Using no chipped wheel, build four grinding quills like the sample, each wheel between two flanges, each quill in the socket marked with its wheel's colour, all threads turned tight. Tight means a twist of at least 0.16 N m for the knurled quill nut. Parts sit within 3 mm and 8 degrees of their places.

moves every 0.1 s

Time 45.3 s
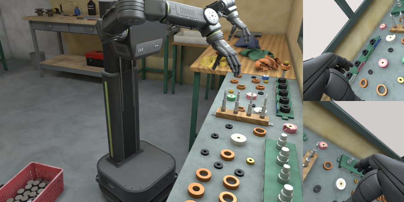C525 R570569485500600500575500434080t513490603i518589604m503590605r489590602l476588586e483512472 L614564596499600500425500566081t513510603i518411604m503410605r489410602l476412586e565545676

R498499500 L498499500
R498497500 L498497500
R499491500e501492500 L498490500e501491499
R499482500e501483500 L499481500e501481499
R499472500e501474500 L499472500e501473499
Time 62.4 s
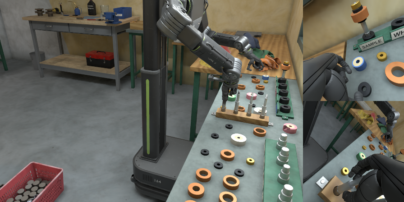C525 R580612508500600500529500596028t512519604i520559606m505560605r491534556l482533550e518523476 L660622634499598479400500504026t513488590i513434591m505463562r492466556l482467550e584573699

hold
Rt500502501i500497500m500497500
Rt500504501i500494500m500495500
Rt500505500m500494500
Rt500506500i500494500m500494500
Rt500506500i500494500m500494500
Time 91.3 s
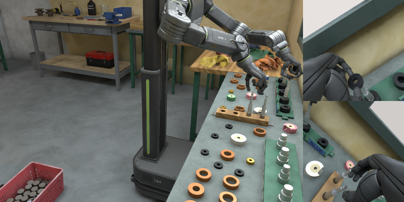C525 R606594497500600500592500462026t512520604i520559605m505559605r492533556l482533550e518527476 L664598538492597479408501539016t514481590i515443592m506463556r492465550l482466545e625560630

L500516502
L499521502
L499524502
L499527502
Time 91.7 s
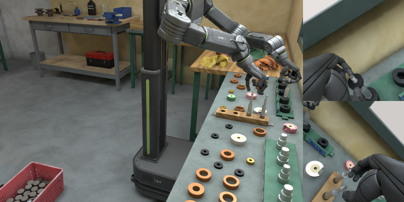C525 R606594497500600500592500462026t512520604i520559605m505559605r492533556l482533550e518527476 L664604538492597478408501539016t514481590i515443592m506463556r492465550l482466545e623562630

L499524501
L499519501
L499512501
hold
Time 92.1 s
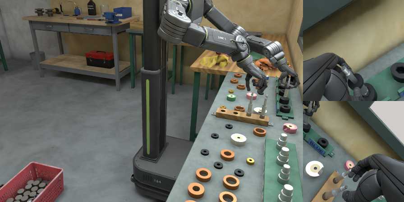C525 R606594497500600500592500462026t512520604i520559605m505559605r492533556l482533550e518527476 L664610538492597478408501539016t514481590i515443592m506463556r492465550l482466545e621564630

hold
hold
R499507501 Lt500499500i500503499m500500501r500500501
R498517501 Li500501500r500500501
R498528501 Lt500501500i500499500m500500499r500500499
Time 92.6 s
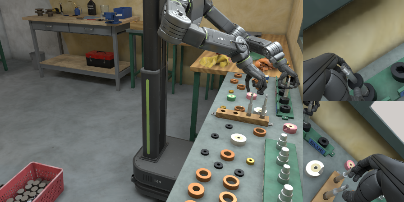C525 R606596497500600500592500462026t512520604i520559605m505559605r492533556l482533550e518527476 L664611538492597478408501539016t515481590i514443592m506463557r492465551l482466546e621564629

R499535501 Lm500500499r500500499
R500534501 L499496501t499503500i500498500
R499531501 L499490501t499503500i500497500
R499524501 L500480502t499506500i499492500m500500501r500500501l500500501
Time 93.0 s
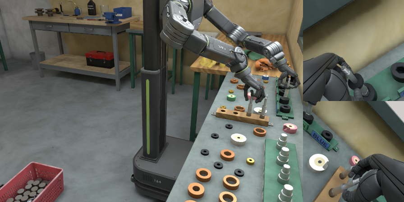C525 R606607496500600500592500462026t512520604i520559605m505559605r492533556l482533550e521531477 L664610538492597478408501539019t514483590i514441592m506463556r492465550l482466546e621564630

R499519501 L499471502m500501504r500500502l500501502e509489502
R499511501 L499463502t499502500m500500505r500500503
R499506502 L499458501m500500504l500501502
L500461501m500500503
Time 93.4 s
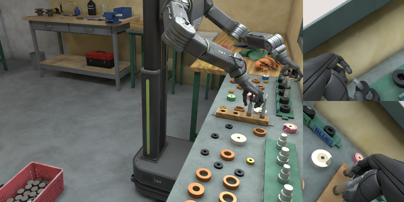C525 R605612496500600500592500462026t512520604i520559605m505559605r492533556l482533550e522533477 L664600538492597478408502539026t513487590i514434592m506463560r492465553l482467548e624561631

L499468501r500500502l500500501
L499479501l500500502
hold
Lr500501501
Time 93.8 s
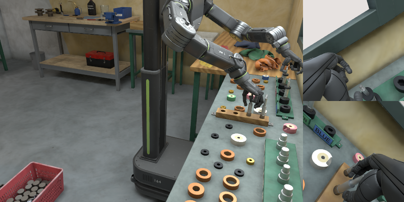C525 R605612497500600500592500462026t512520604i520559605m505559605r492533556l482533550e522533477 L664592538492597478408501539026t513487590i514434592m506463562r492465554l482467550e626558631

hold
hold
Rt500503500i500498500m500498500
Rt500505500i500496500m500496500
Rt500505500m500496500
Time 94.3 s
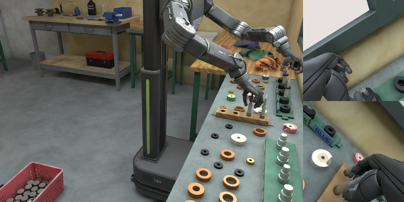C525 R606612497500600500592500462023t513522604i520557605m505557605r492533556l482533550e522533477 L664592538492597478408501539026t513487590i514434592m506463562r492466555l482467550e626558631

Rt500505500i500496500m500495500
Rt500504500i500496500m500495500
Rt500504500i500496500m500495500
Rt500505500i500496500m500495500
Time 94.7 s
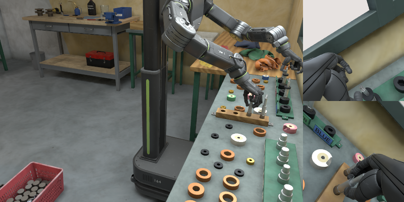C525 R605612497500600500592500462013t513526605i520552605m505551605r492533556l482533550e522533477 L664592538492597478408501539026t513487590i514434592m506463562r492466555l482467550e626558631

Rt500499500i500495500m500496500
Rt501505498i500498499m500499499
Rt501511496i499496498m500497498r500500498l500500498
Rt502517494i499495498m500496497 L499500503
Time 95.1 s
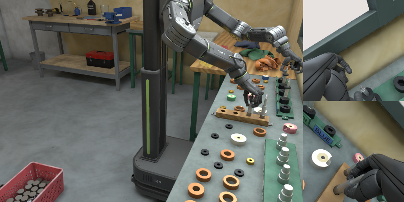C525 R606612497500600500592500462010t513527604i520551605m505549605r492533555l482533550e522533477 L664592538492597478408501539026t513487590i514434592m506463562r492466555l482467550e626558631

R499495501i499494498r500500497 L497503508
R499490501t501513496i499493498m499495498l501500498 L493508515500501500500
R500484501i498491497r500500498 L488516526
R500480502r500500498l501500498 L483524535501502500500
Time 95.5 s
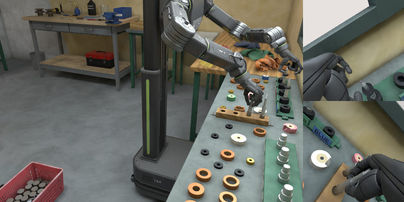C525 R605610496500600500592500462008t513530604i520552605m505548604r492533552l483533547e522533477 L662594541492597478408501539026t513487590i514434592m506463562r492466555l482467550e625560635

R500476502r500500498l500500498 L480531542501503500500e495518543
R500474502 L479537545501504500500
R502473502r500500498l500500498 L478541546501504500500
R506473503 L478543546501504501500
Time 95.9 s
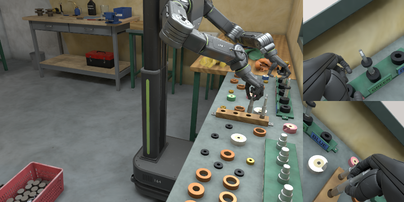C525 R606603497500600500592500462008t513530604i520552605m504548604r492533550l483533545e520530477 L656605555492597479409501542026t513487590i514434592m506463562r492466555l482467550e623566649

R517472507e514492498 L479542543501503500500
R530472512r500501498l500501499e528498499 L481540539501503500500
R545478517e545503501 L485533532501502500500
R554487521e557508505 L489525524501502501500
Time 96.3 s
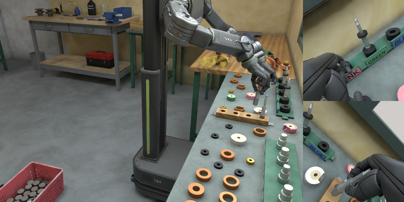C525 R613595499500600500592500462008t513530604i520552605m504548604r492534548l482533544e526529476 L650618567491598481411501545026t513487590i514434592m506463562r492466555l482467550e618571661

R560496523 L493515515
R561502523r499501499l500501499
R561507523
R560511523
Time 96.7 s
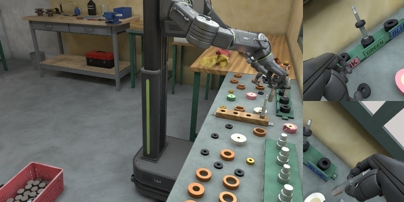C525 R632595506499600500592501462008t513530604i520552605m504548604r492535547l482534543e546533480 L648622570490598481411500546026t513487590i514434592m506463562r492466555l482467550e616572664

R557514522
R552516521
R542514517e540510524
R531512513e530507520
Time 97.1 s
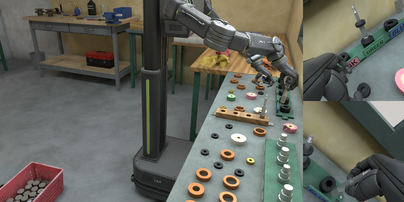C525 R650600513499600500592501462008t513530604i520552605m504548604r491535547l482535543e562537488 L648622570490598481411500546026t513487590i514434592m506463562r492466555l482467550e616572664

R518507507t500512496m501497499r500501500
hold
hold
hold
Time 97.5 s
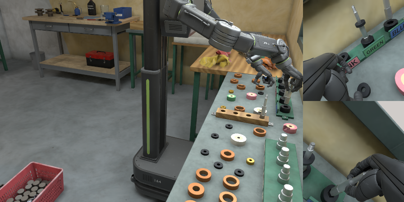C525 R654602515500600500592500462008t512529604i520552605m505548605r492535547l482535543e566538492 L648622570490598481411500546026t513487590i514434592m506463562r492466555l482467550e616572664

hold
hold
hold
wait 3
R496502500499504497500
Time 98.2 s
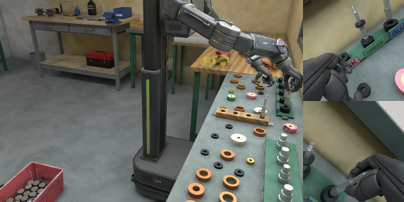C525 R654602515500600500592500462008t512529604i520552605m505549605r492536547l482535543e566538492 L648622570490598481411500546026t513487590i514434592m506463562r492466555l482467550e616572664

R495505500497508494500
R494508501497508494500
R496509501t502512496i499490496
R497509501499503498500
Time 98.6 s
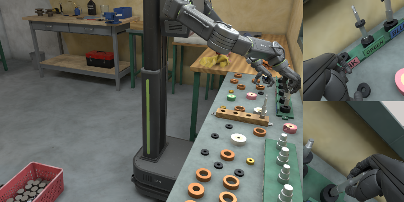C525 R653604514505600497589494455008t512529604i520551605m505549605r492536547l482535543e565541492 L648622570490598481411500546026t513487590i514434592m506463562r492466555l482467550e616572664

R499510501
R499511501
R499513501
R499512500
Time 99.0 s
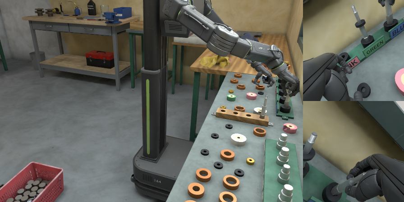C525 R653608515506600497589494454008t512529604i521551605m505548605r492536547l482535543e565543493 L648622570490598481411500546026t513487590i514434592m506463562r492466555l482467550e616572664

R499511501
R499507501
hold
Rt503512496m499496498
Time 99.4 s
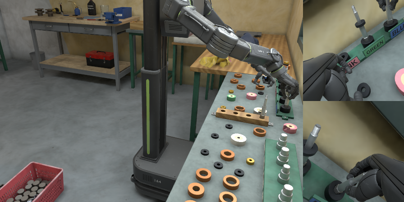C525 R653611514506600497589494454008t512529604i521551605m505548605r492536547l482535543e565544493 L648622570490598481411500546026t513487590i514434592m506463562r492466555l482467550e616572664

hold
hold
R499499501t501506498i499495498m500498499 L499508501500500499500
Rt499500500i500499500m501500500 L499517501
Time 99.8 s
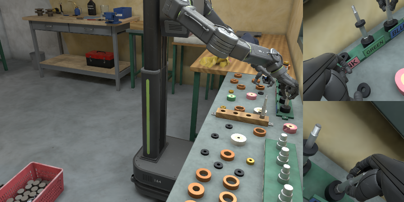C525 R653611515506600497589494454008t512529604i521551605m505548604r492536547l482535543e565544494 L648622570490598481411500546026t513487590i514434592m506463562r492466555l482467550e616572664

Rt500499500i500501500m501501500 L499525502
Rt500499500i500502500m500502500 L500526501
R499495500t500498500i500502500m500503500 L500524501
R499490500t500497500i500503500m500504500 L499520501
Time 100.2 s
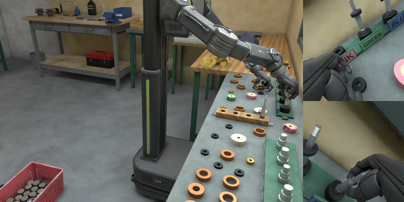C525 R653611515506600497589493454012t512527604i521553605m505550605r492536547l482535543e565544493 L648630571491598482411500546026t513487590i514434592m506463562r492466555l482467550e614574663

R499480500t500493500i500506500m500508500r500500502l500500502
R499471500i499506500r500499503l500499503e499485493 L499506501
R499462501i499503500r500498504l500498506e500480492
R499457500t501498500m500503501r500499505e499478491
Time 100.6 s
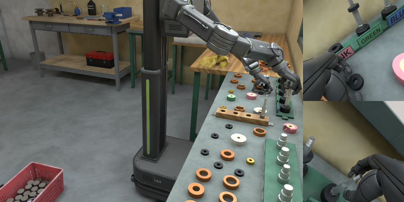C525 R653603514506600497589493454025t512521604i520559605m505558605r492534550l482533546e565541492 L648632571491598481411500546026t513487590i514434592m506463562r492466555l482467550e613575662

R500461501r500500503e499481493 Lt500501501i499501500
R499468500r500501503e499486495
R499479500r500500502l501500501e500490497
hold
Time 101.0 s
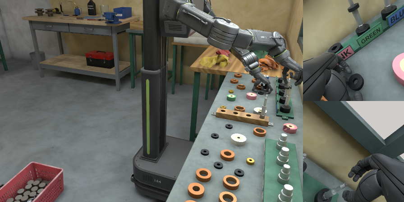C525 R653592514506600497589493454026t513520604i520559605m505559605r492534554l482533549e564535489 L648632571491598481411500546026t513487590i513434591m506463562r492466555l482467550e613575662

hold
Rr500500501 Lt501502501
hold
hold
Rt500494500i500506500m500506500 Lt501496500i501505500
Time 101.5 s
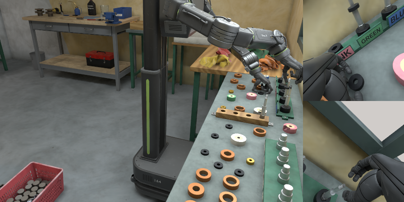C525 R653591514506600497589493454026t513520604i520559605m505559605r492534555l482533550e564535489 L648632571490598481411500546026t513487590i513435591m506463562r492466555l482467550e613575662

Rt500488500i500512500m500511500
Rt500483500i500516500m500516500 Li501505500
Rt500483500i500516500m500516500 Lt500497500i500505500
Ri500511500 Li500505500
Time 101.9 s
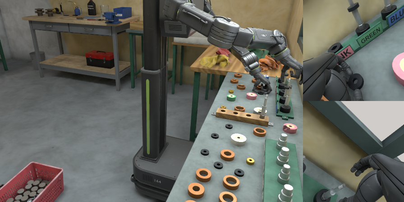C525 R653591514506600497589493454062t513502605i520577605m505577606r492534555l482533550e564535489 L648633571491598481411500546019t514484590i514441591m506463562r492466555l482467550e613575662

Lt500498500i500505500
Lt500497501i501504501
Lt500496501
Lt499499500i500501499
Lt500496499i501504498m500500498r500500498l500500498
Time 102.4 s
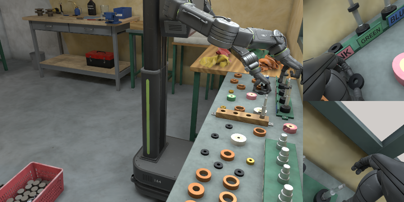C525 R653591514506600497589493454069t513498604i520580605m505580606r492534555l482533550e564535489 L648633571491598481411500546016t514482590i515444591m506463562r492466555l482467550e613575662

R496499497 L499498501m500500497l501500498
R489498492 L500491501t500496499i501506498r500500497
R478496483500499500500 L500480495m500500497l501499498e508492498
R465493472501499501500 L501468485t499498499i500505498m500500497r500500498
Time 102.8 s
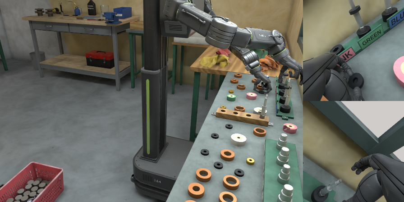C525 R649591511506600497589493455069t513498604i520580605m505580606r492534555l482533550e561534487 L648630570491598481411500546014t514480591i515443592m506463558r492466552l483467547e613575663

R454492464501498501500 L501458474500501500500t499500499i500503499r500500498l500500498
R447493458501498501500 L502451463500502500500m500500498r499499498l500500498
R444496456501498501500 L503447456i501504499
R444500455501498502500 L504445453500502500500t500499500m499500500l500499500
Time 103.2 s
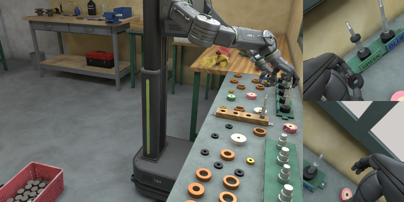C525 R634589498505600498590495456069t513498604i520580605m505580606r492534555l482533550e544531480 L650615559490598482412500547015t514481590i514444592m506463556r491466550l482467545e618571655

R444505456 L504446451500503500500
R445511456500498502500 L504448449e515476448
R445517457 L505455444500503500500t500497499i500504499
R446523458500498502500 L505466438500503500500i500505498m501500499l500500499
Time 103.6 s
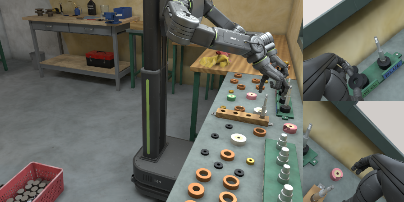C525 R617593483503600498591496458069t513498604i520580605m505580606r492534555l482533550e525528476 L652600542490598482413500550015t514481591i514444592m505463556r491465550l482466546e623564639

R447528459 L505477434500503500500t501496498r500499499
R449530459501498501500 L504487433500503500500i501506497m501500498r500499498l500500498e492469431
R450532460501498501500 L504494440499503500500e492465438
R450533461 L503498452t500497498i501506498m500499498r500499498l500499498e492466449
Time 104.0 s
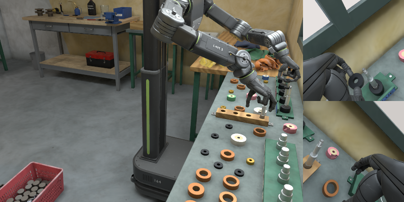C525 R601603470502600500592498460069t513498604i520580605m505580606r492534555l482533550e512526477 L653596521488598483415499553014t515480591i514443592m506463555r491465548l482466544e622555618

R451533463500499501500 L503499468499501499500t499497498e492474464
R453533464500499501500 L502499484
R458529469500499501500
R467524475500499501500 Lt499498499i501506498
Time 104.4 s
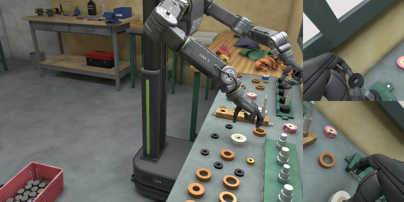C525 R587613458501600500592499462069t513498604i520580605m505580606r492534555l482533550e506525478 L654595515489598483415500553015t514480591i514443592m506462553r491464547l481465543e621549609

R477515483 Lt500500499i501504498r500500501l501500501
R487509491 Lm500500502r500501502l501501502
R494503496
Lt499499499m500501503r500501502l500501502
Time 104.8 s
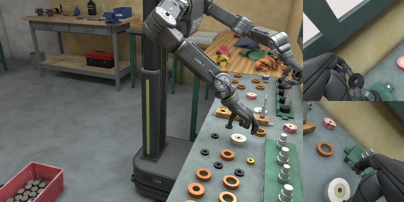C525 R583616454501600500592500462069t513498604i520580605m505580606r492534555l482533550e505525478 L654595515489598483415500553015t514481590i515444591m506462555r492465549l482466545e621549609

R499499501
hold
hold
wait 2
R500499503
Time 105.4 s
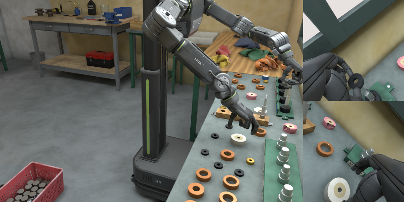C525 R583616454501600500592500462069t513498604i520580605m505580606r492534555l482533550e505525478 L654595515489598483415500553015t514481590i515444591m506463557r492465550l482466546e621549609

hold
hold
hold
hold
L501503502498500501500
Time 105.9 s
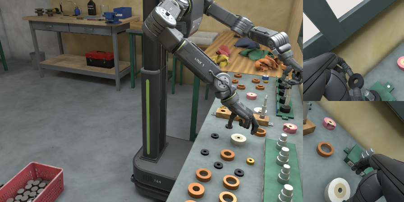C525 R583616455500600500592500462069t513498604i520580605m505580606r492534555l482533550e505525478 L654595515489598483415500553015t514481590i515444591m506463557r492465550l482466546e621549609

L503506503497500502500e501500501
L503509503e501499501
L502511503e501497499
L500515503e499497497
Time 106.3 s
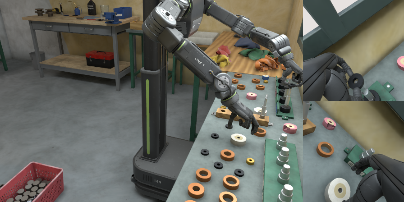C525 R583616455500600500592500462069t513498604i520580605m505580606r492534555l482533550e505525478 L655599515487597480415500553015t514481590i515444591m506463557r492465550l482466546e621549610

L499520502e497498495
L498524502e495499493
L499526502e494500491
L499523502e493501491
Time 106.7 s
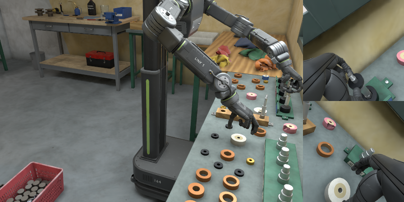C525 R583616455501600500592500462069t513498604i520580605m505580606r492534555l482533550e505525478 L655606515487597480415500553015t514481590i515444591m506463557r492465550l482466546e620549609

L499518502
L499511502
hold
hold
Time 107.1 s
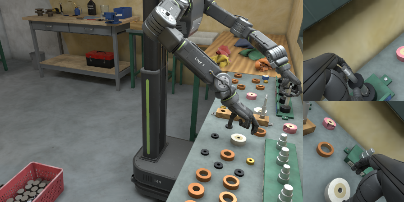C525 R583616455501600500592500462069t513498604i520580605m505580606r492534555l482533550e505525478 L655610515487597480415500553015t514481590i515444591m506463557r492465550l482466546e619549607

L499500502
hold
hold
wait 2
R498508502 L499500501500501500500t501499500i500502500
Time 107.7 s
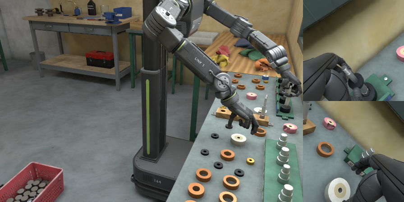C525 R583616455501600500592500462069t513498604i520580605m505580606r492534555l482533550e505525478 L655610515487597480415500553015t514481590i515444591m506463557r492465550l482466546e619549607

R497516502 Lt500499500i500501500
R497523502 Lt500501500i500499500
R498525502 L499499501t499502500i500499500
R499523502 L499495501t499503500i500498500
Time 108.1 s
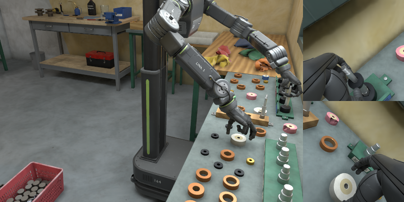C525 R582623455501600500592500462069t513498604i520580605m505580606r492534555l482533550e508528478 L655611515487597481416500554017t514482590i514442592m506463557r492465550l482466546e619549607

R500518502 L499489502t499503500i500497500
R499511502 L499480502t499505500i499493500m500500501r500500501l500500501
L500471502i499493500m500500503r500500502l500501502
L500462502m500500504l501501502
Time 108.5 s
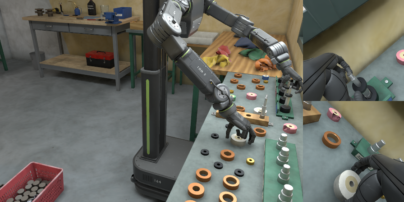C525 R582627455501600500592500462069t513498604i520580605m505580606r492534555l482533550e510530478 L655605515487597480416500554025t513487591i514436592m506463558r492465551l481467547e621548609

L499458502t500501500m500500504r500500502l501501502
L500460502l501501502
L499468501r500500502l500500501
L499479501m500500501l500500501
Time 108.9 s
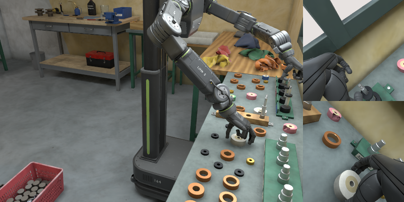C525 R582627455501600500592500462069t513498604i520580605m505580606r492534555l482533550e510531478 L655593515487597480416500554026t513487591i513434592m506463562r492465554l482468549e624543611

Ll500500501
Lr500500501l500500501
hold
Lr500501501
hold
Rt500504500i500497500m500498500
